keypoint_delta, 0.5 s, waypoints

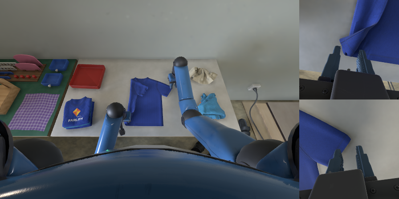R 171 736 499, 0 100 0, 98 0 20, 28. L -150 729 243, 0 99 14, 100 0 -1, 34. Base. Camera 784, 0 88 47, 100 0 0

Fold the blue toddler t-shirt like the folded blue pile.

R500500500 L481515524494503469503502469 B500500500
